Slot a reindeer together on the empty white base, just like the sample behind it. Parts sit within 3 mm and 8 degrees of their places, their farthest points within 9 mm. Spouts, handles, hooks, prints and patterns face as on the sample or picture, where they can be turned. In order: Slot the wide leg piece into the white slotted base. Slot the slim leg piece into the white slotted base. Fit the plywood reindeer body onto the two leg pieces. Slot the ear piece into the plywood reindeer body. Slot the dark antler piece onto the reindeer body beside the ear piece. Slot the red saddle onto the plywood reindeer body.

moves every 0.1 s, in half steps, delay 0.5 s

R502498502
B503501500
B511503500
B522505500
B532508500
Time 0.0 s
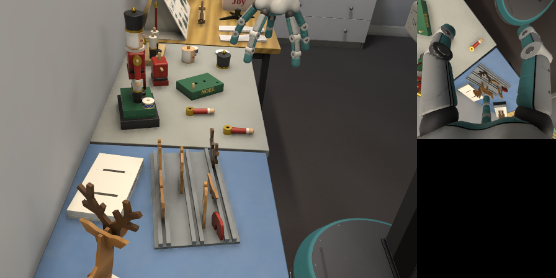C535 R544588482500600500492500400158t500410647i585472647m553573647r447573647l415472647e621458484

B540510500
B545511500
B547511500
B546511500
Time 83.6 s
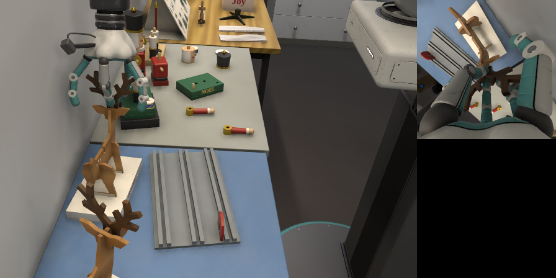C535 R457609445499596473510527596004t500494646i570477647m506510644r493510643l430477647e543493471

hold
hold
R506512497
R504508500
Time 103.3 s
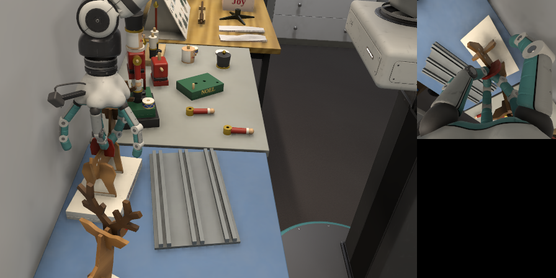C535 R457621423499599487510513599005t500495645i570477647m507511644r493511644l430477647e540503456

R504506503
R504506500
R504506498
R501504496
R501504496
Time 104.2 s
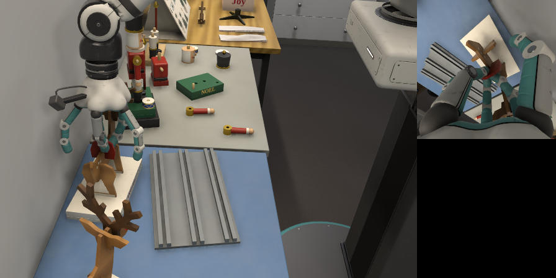C535 R457622423499599487510513599005t500495646i570477647m507511644r494511644l430477647e540504455

R502500502
R502498502
hold
hold
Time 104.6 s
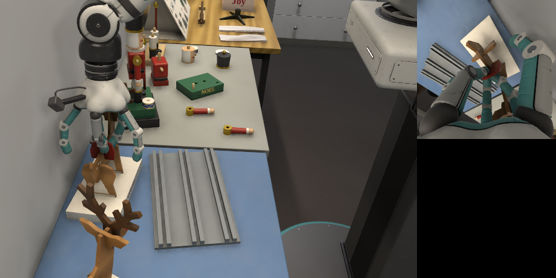C535 R457622422499599487510513599005t500495646i570477647m507511644r493511644l430477647e540504455

Rt500491500m504505500r496505500
hold
Rt500491500r496505500
R502496502t500491500m503505500r496505500
Rt500496501m503505500
Rt500500501m503505500r499502500
Rm502503500
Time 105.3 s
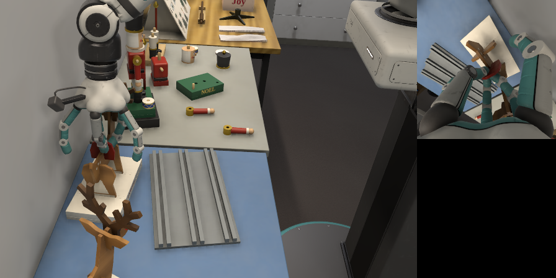C535 R457622422499599487510513599006t500494645i570477647m507512644r493512644l430477647e540504455

Rt500502500m500500501
hold
hold
R502490502m499498501
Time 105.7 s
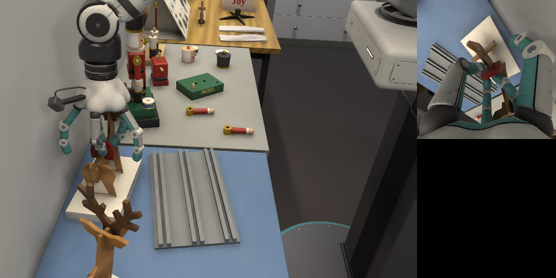C535 R457622422499599487510513599023t500483645i570477647m511517643r489518644l430477647e540504455

R502482502
R502472502t500499500m500499501r500499501
R502470498502500500500t500498501m501499502r500499502
R497476490506502499500r500498502
R490486481510502499500t500498500
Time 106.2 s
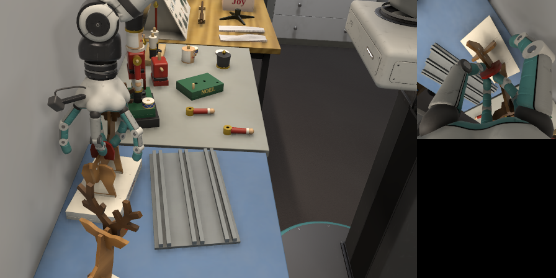C535 R457622422499599487510513599023t500485646i570477647m511518643r488518644l430477647e540504455

R492496483508500499500
R495504491504500500500t500499500
hold
R502502502m500500501r500500501
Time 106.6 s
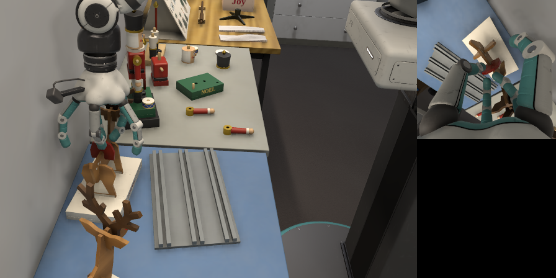C535 R457617422499599487510513599023t500484646i570477647m511517645r488518645l430477647e541502455

R502504502r499500501
R502508502
R502510502m501501501r499501501
R504508503
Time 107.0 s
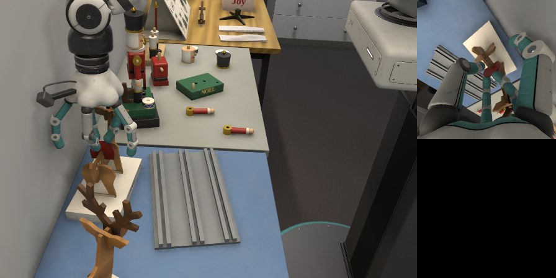C535 R455616419500600493511507599023t500482646i570477647m512516646r488517646l430477647e540505452

R504508503m502502501
R502508502
R502510502
R504514501
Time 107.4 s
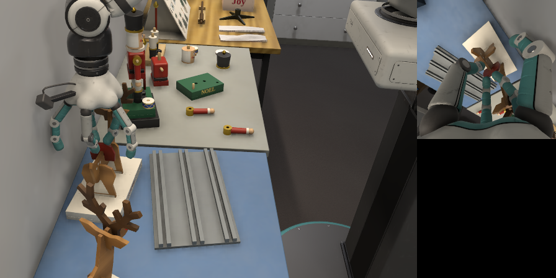C535 R455618418500600493511507599022t500482647i570477647m511516647r488516647l430477647e540506452

R504518501500500500500
R504520501m500502501r500502501
Rm500504502r500504502
Rm500506503r501506503
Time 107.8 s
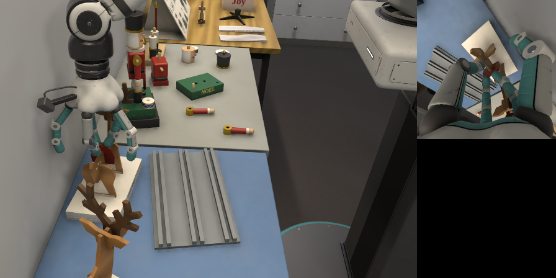C535 R455619419500600493511507599022t500482647i570477647m512516647r488516647l430477647e540507452

R504510501m502509504r500509504
R504504501m503511505r499511505
R504498501m504512505r498513505
R502494504
